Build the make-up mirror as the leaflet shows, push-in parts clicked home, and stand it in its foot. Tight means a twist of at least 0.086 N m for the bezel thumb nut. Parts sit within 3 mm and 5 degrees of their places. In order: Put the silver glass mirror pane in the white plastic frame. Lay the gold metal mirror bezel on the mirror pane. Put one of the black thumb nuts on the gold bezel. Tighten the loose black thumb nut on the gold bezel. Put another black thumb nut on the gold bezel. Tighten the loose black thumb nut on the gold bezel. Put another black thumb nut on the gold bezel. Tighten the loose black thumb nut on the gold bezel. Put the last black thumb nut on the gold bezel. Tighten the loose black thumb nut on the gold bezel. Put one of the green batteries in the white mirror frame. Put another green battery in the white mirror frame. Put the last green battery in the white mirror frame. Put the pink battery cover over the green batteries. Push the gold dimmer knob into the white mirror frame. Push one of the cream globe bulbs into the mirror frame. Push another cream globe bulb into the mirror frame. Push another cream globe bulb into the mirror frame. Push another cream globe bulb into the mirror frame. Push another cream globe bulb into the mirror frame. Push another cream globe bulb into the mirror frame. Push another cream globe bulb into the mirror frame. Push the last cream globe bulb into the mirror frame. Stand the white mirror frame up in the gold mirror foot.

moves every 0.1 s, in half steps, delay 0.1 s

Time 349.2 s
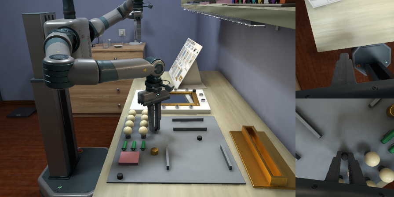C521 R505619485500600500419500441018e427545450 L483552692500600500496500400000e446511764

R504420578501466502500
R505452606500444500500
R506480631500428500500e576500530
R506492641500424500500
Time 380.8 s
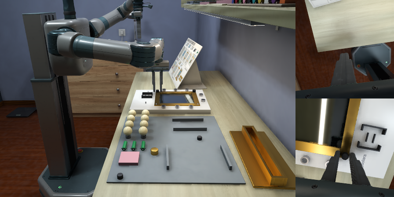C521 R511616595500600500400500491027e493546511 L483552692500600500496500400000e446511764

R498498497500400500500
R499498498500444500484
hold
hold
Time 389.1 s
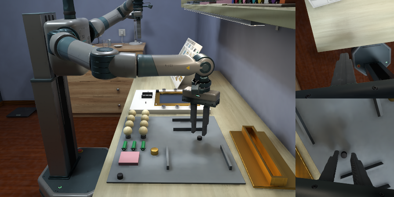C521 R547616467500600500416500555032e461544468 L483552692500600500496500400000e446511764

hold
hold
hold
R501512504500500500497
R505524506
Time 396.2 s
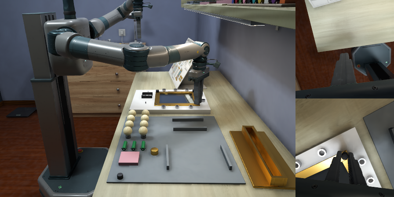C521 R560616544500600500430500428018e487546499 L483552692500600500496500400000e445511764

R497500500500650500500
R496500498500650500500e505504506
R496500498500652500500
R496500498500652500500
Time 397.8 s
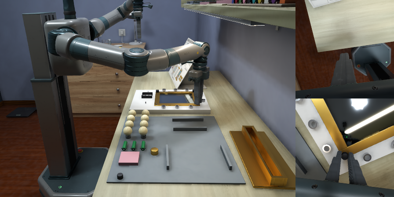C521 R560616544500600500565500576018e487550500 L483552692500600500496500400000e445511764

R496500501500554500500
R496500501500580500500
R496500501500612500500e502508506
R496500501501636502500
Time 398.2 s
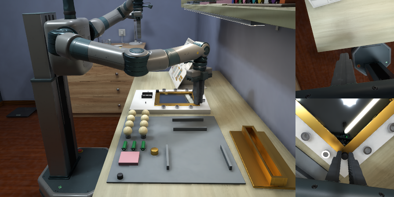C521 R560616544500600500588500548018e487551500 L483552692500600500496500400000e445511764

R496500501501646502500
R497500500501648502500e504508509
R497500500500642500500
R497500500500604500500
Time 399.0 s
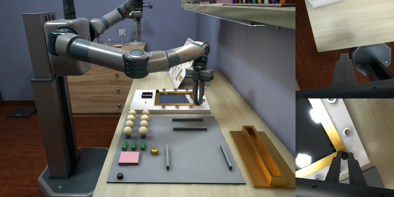C521 R560616544500600500579500438018e487553500 L483552692500600500496500400000e446511764

hold
R497500500500454500510
R497500500500406500509
R497498500500368500500
R499496498500356500500e501488502
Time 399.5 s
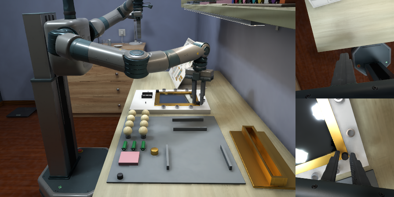C521 R560616544500600500589500455027e487553500 L483552692500600500496500400000e446511764

R499496498500352500500
R499496498500352500500
R497498500501352502500
R497498500501352502500e502488503
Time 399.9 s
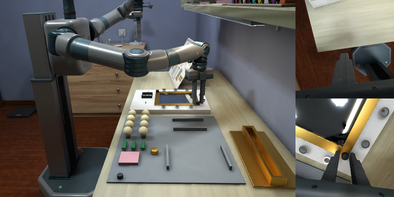C521 R560616544500600499594500535027e487551500 L483552692500600500496500400000e445511764

R497498500500350500500
R499496498502350499500
R497498500500350500500
R499498498500350500500e504494505
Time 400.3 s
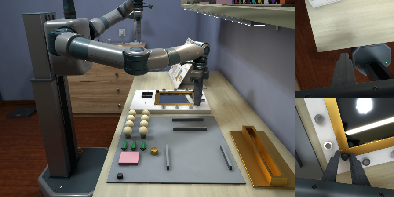C521 R560616544500600500536500593027e487549500 L483552692500600500496500400000e445511764

R499498498500350500500
R499498498500350500500
R497496500500352500500e502490503
R497498500500352500500
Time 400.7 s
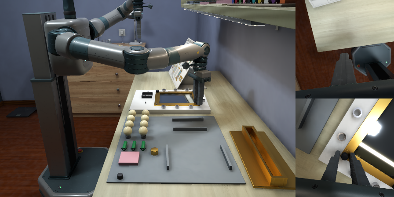C521 R560616544500600500454500589027e487548500 L483552692500600500496500400000e445511764

R497496500500352500500
R497498500500350500500
R499498498500350500500e505494506
R499498498500350500500
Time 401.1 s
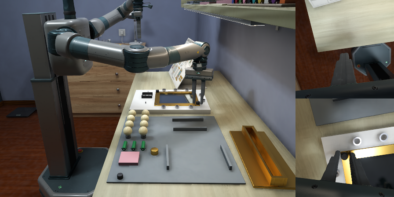C521 R560616544500600500403500525027e487547500 L483552692500600500496500400000e445511764

R499498498500350500500
R497498500502350499500e501496502
R497498500502350499500
R497498500502352499500
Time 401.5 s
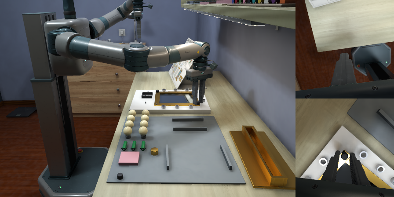C521 R560616544500600500417500444027e487546500 L483552692500600500496500400000e445511764

R497498500500352500500e505496506
R499498498500352500500
R499498498500352500500
R499498498500384500500
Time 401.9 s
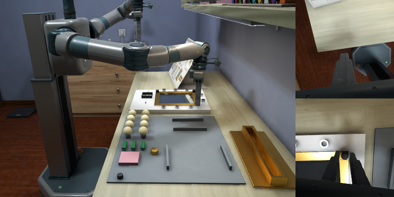C521 R560616544500600500487500401027e487545499 L483552692500600500496500400000e445511764

R497498500500430500484
hold
hold
R497498500
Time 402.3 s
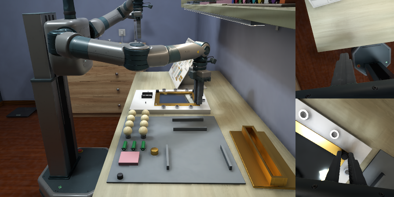C521 R560616544500600500537500407018e487545500 L483552692500600500496500400000e445511764

hold
R497498500500534500504e500496503
R497498500500580500500
R497498500500620500500
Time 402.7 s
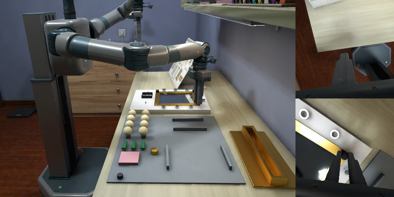C521 R560616544500600500534500406018e487545499 L483552692500600500496500400000e446511764

R497498500500640500500e501506504
R497498500500646500500
R497498500500648500500
R497498500500650500500e500504503
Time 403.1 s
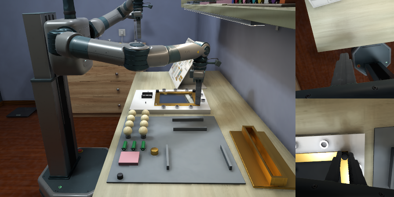C521 R560616544500600500464500407018e487546499 L483552692500600500496500400000e445511764

R497498500500650500500
R497498500500650500500
R497498500500650500500e501506504
R497498500500650500500
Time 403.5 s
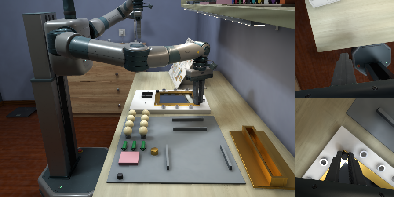C521 R560616544500600500406500465018e487546499 L483552692500600500496500400000e445511764

R497498500500650500500
R497498500500650500500e501506504
R497498500500650500500
R497498500500650500500
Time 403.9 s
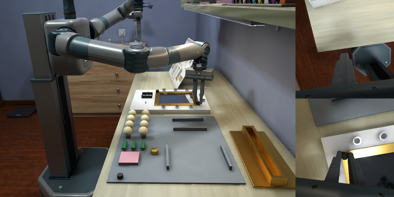C521 R560616544500600500412500547018e487547500 L483552692500600500496500400000e445511764

R496498498500650500500
R496498498500650500500e505506506
R496498498500650500500
R497498500500650500500
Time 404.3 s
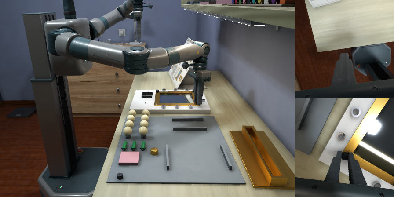C521 R560616544500600500477500597018e487549500 L483552692500600500496500400000e445511764

R497498500500650500500
R497496500500650500500e503506508
R497496500500650500500
R497496500500650500500
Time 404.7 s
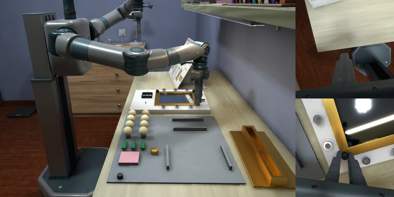C521 R560616544500600500558500582018e487550500 L483552692500600500496500400000e445511764

R497496500500650500500
R497496500500650500500e503506508
R497496500500650500500
R497496500500650500500
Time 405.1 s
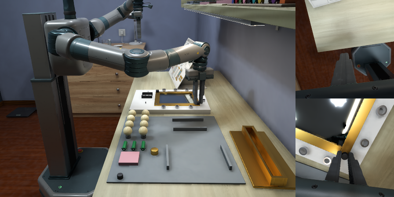C521 R560616544500600500599500511018e487552500 L483552692500600500496500400000e445511764

R497496500500630500500
R497496500500586500500
hold
hold
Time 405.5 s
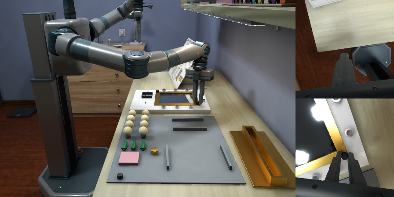C521 R560616544500600500581500441018e487553501 L483552692500600500496500400000e445511764

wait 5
R496494501
hold
hold
hold
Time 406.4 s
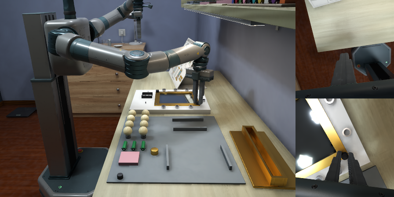C521 R560616544500600500577500436018e487553501 L483552692500600500496500400000e445511764

R496494501502452499510
R496494501500406500509e500488500
R497494500500368500500
R498500497500356500500
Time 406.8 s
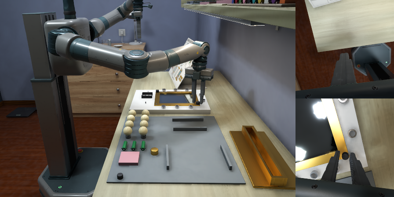C521 R560615545500600500592500462027e487553500 L482552692500600500496500400000e445511764

R499500498500352500500
R499500498500350500500e501492502
R497498500500350500500
R497498500500350500500
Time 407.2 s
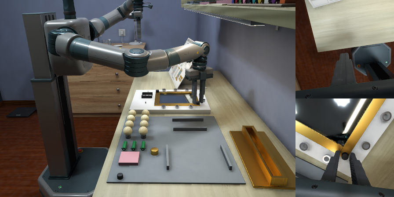C521 R560616544500600500590500543027e487551500 L483552692500600500496500400000e445511764

R497498500500350500500e506488505
R499498498500350500500
R499498498500350500500
R499498498500350500500
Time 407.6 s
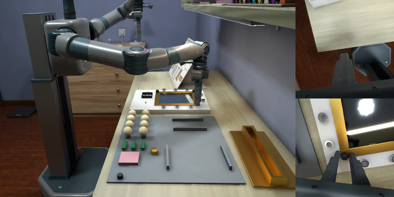C521 R560615544500600500528500596027e487549500 L483552692500600500496500400000e445511764

R497498500500350500500e504492505
R497498500500350500500
R497498500500350500500
R496498498500350500500
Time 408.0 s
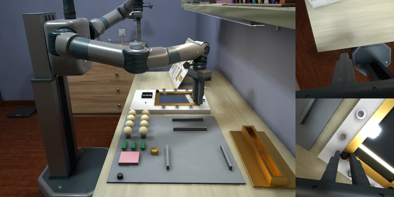C521 R560615544500600500446500584027e487548499 L483552692500600500496500400000e446511764

R498498497500350500500e504494505
R499498498500350500500
R499498498500350500500
R497498500500350500500e504492505
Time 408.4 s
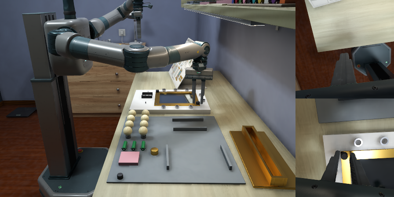C521 R560615544500600500401500515027e487547499 L483552692500600500496500400000e445511764

R497498500500350500500
R497498500502350499500
R497498500502350499500
R499498498502350499500e501492502
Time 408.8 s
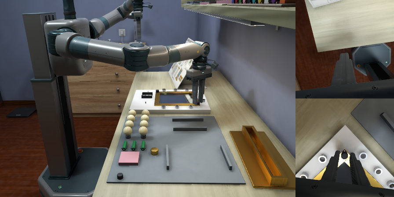C521 R560615544500600500423500436027e487546499 L483552692500600500496500400000e446511764

R499498498500350500500
R499498498500350500500
R497498500500350500500
R497498500500382500500
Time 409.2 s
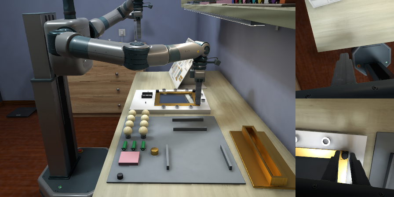C521 R560615544500600500497500400027e487545499 L483552692500600500496500400000e446511764

R497498500500428500484
hold
hold
hold
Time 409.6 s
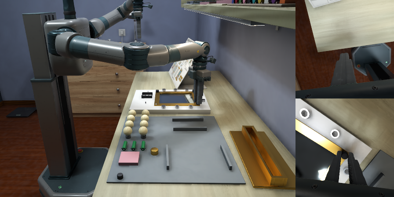C521 R560615544500600500538500408018e487545499 L483552692500600500496500400000e446511764

R497498500502502499500
R497498500502534499500
R497498500500580500504e500500503
R497498500500620500500
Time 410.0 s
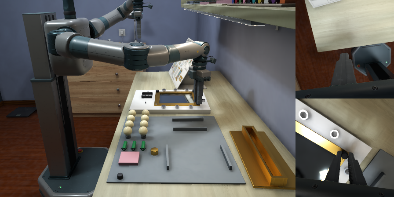C521 R560615544500600500530500405018e487545499 L483552692500600500496500400000e446511764

R497498500500642500500
R497498500500648500500e501504504
R497498500500650500500
R497498500500636500500
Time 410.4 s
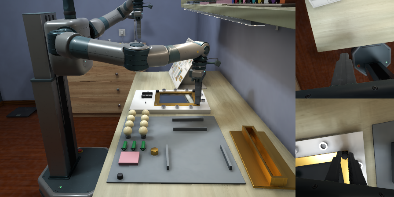C521 R560615544500600500455500411018e487545499 L483552692500600500496500400000e445511764

R497498500500606500500
R496498498500578500500
R496498498500558500500
R496498498500552500500e504496505
